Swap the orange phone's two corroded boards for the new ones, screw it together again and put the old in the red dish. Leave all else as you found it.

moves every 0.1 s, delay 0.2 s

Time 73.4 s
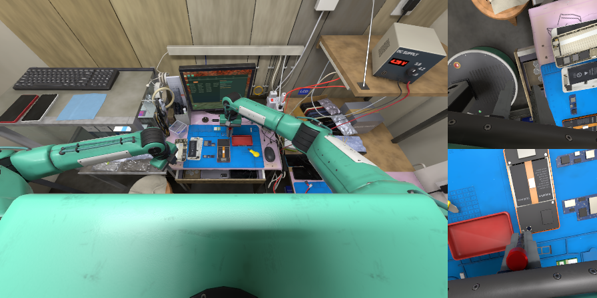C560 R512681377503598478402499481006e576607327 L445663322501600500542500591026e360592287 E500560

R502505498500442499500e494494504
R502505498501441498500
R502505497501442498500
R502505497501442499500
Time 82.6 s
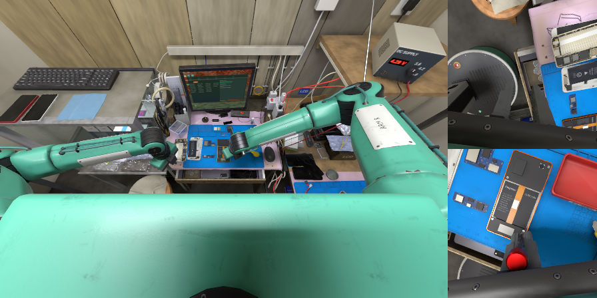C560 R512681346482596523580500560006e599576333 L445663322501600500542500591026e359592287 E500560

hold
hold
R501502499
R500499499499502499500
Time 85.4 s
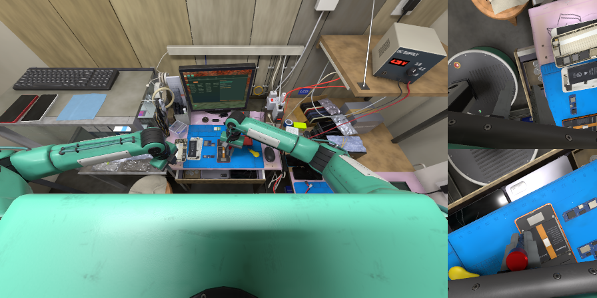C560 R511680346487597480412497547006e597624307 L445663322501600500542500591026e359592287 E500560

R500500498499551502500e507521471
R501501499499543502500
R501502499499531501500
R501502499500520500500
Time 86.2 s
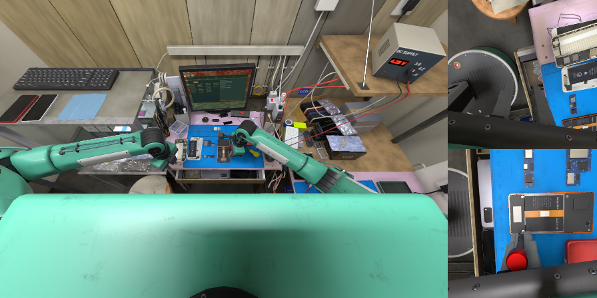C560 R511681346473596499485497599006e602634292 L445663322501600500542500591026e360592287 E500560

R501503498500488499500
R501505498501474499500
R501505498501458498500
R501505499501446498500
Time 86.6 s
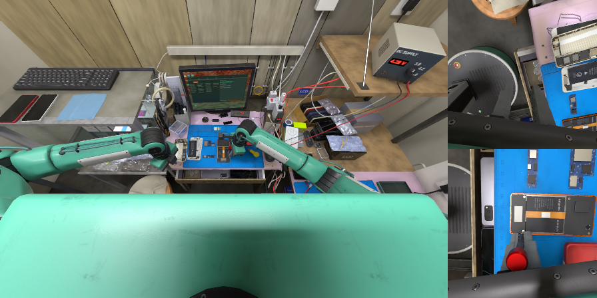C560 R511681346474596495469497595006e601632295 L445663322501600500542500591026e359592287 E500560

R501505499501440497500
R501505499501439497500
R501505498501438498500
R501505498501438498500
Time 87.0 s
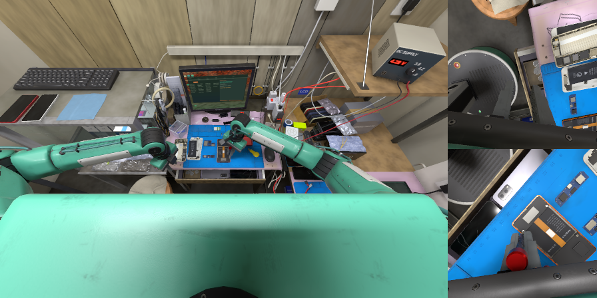C560 R511681346488597480410497543006e597623308 L445663322500600500542500591026e360592287 E500560

R501505498501438498500
R501505498501439498500
R501505498501439498500
R501505497501439499500
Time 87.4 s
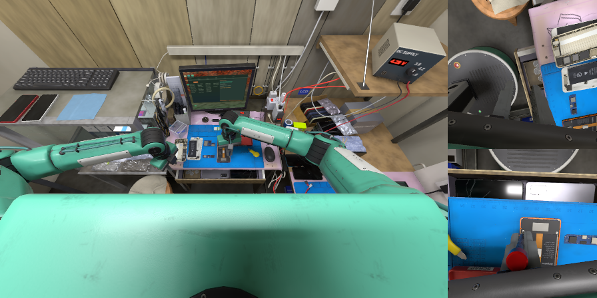C560 R511681347510597480410500457006e589615319 L445663322501600500542500591026e360592287 E500560

R501505497501439499500
R502505498501439499500
R502505498500439499500
R502505498500439499500
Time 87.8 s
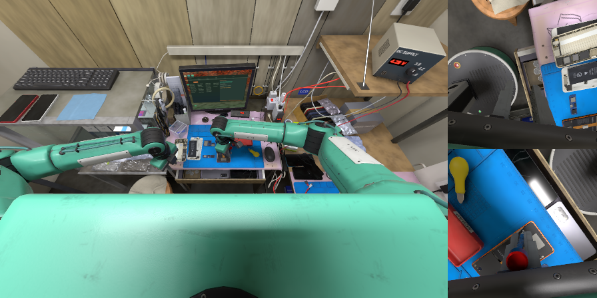C560 R511681346523597497475503403006e586606325 L445663322501600500542500591026e360592287 E500560

R502505498500438498500
R502505497500439498500
R503505498500439499500
R503505498500438499500
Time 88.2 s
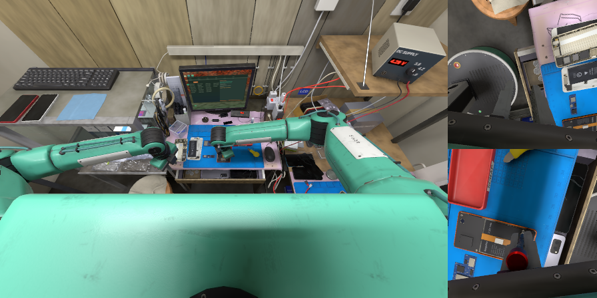C560 R511681346520596518559503419006e588597329 L445663322501600500542500591026e360592287 E500560

R503505498500440498500
R503505498500439498500
R503505499500439498500
R503505499500441498500
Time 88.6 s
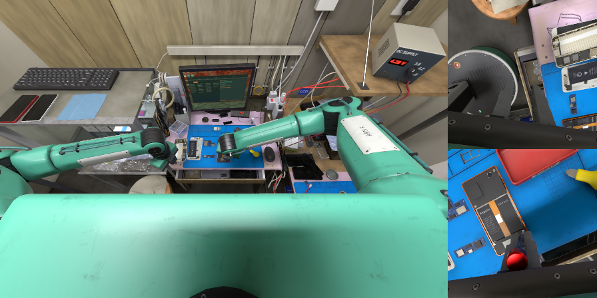C560 R511681346500596528600502494006e594586332 L445663322501600500542500591026e359592287 E500560

R503505499500451498500
R503505499500463498500
R503505499500480499500
hold
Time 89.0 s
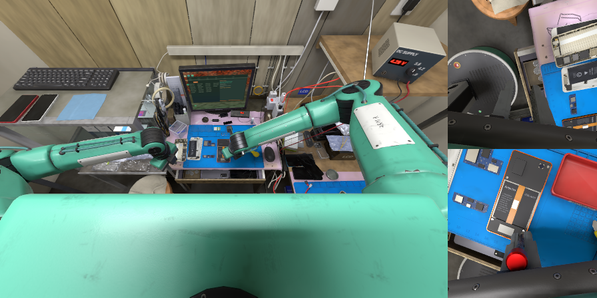C560 R511681346483596523580500560006e597575334 L445663322500600500542500591026e359592287 E500560

hold
hold
hold
R501502499
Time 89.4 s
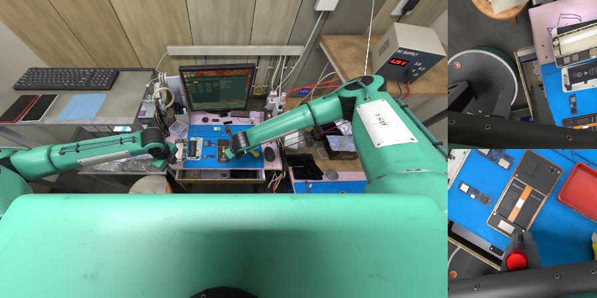C560 R512681346482596523576499565006e598575334 L445663322501600500542500591026e359592287 E500560

R500499500499502499500
R500498500499512500500
R501498500499524500500
R501498499499539500500
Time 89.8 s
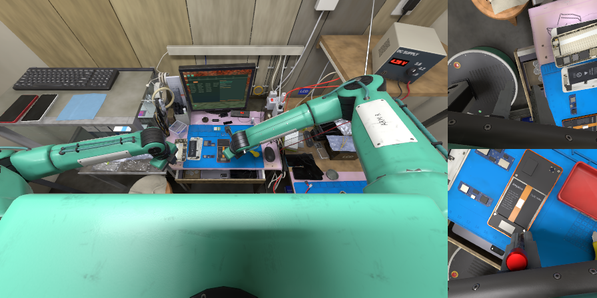C560 R511681346484596523581500559006e597575334 L445663322501600500542500591026e360592287 E500560

R500499499499551501500
R500500500500557501500e487528496
R500500500500557501500
R499499500499557501500
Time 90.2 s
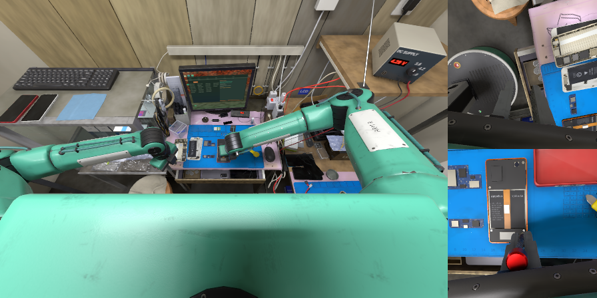C560 R511680346500596527600501495006e594586332 L445663322501600500542500591026e359592287 E500560

R500499500499557502500
R501499500499557502500
R501500499499558502500
R500500499499557501500
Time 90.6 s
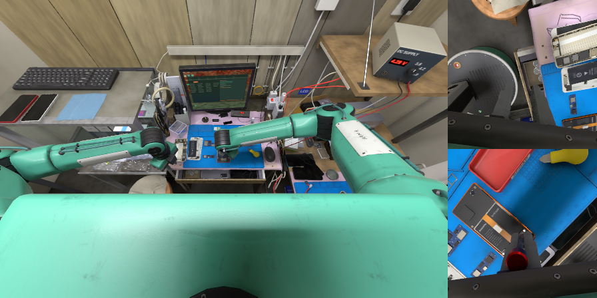C560 R511680346518597517562502422006e589597329 L445663322501600500542500591026e360592287 E500560

R501499500499557501500
R501499500500557501500
R501499500500557501500
R502500500499557501500
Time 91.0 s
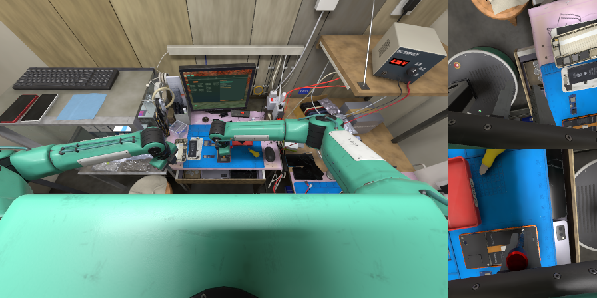C560 R511680346524597498483502401006e586605325 L445663322501600500542500591026e360592287 E500560

R502500500499557502500
R502500499500557502500
R502499499499558501500
R501499499499557501500
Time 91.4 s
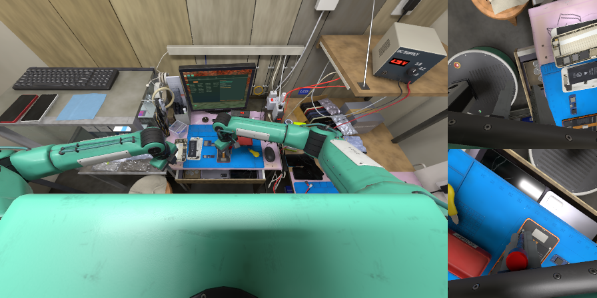C560 R511680346512597481415500447006e589613320 L445663322501600500542500591026e360592287 E500560

R501499499499557501500
R501500499499556502500e516521475
R502500498499558502500
R502500498499558501500
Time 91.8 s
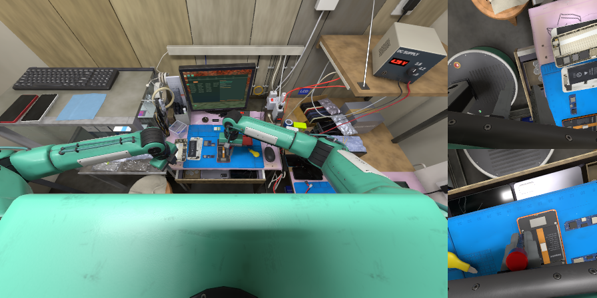C560 R511680346492597478404498528006e596621311 L445663322501600500542500591026e360592287 E500560

R502499499499555501500
R501500499499549501500
R501501498499543501500
R500502498500531501500
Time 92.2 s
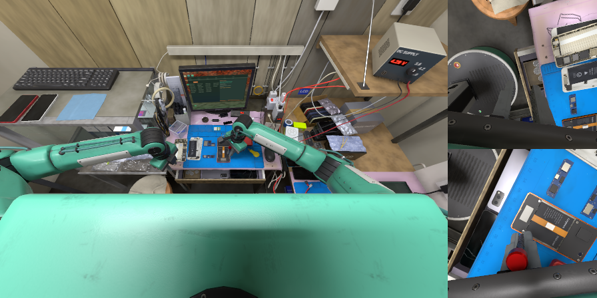C560 R511680346477597490453498588006e602629299 L445663322501600500542500591026e359592287 E500560

R501502499500520501500
R501502499500511500500
hold
hold
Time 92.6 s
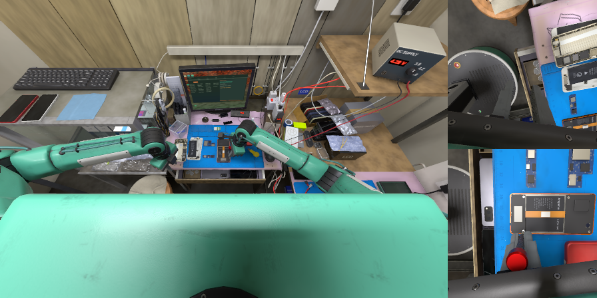C560 R511681346473596499485497599006e602633294 L445663322501600500542500591026e359592287 E500560

R500500499
R500498499500499500500
R500500499
R501501499
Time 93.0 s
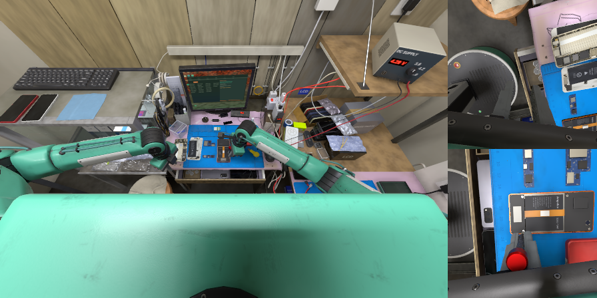C560 R511681346474596499486497599006e602633293 L445663322501600500542500591026e359592287 E500560

R501501499
hold
hold
R501503499500488499500
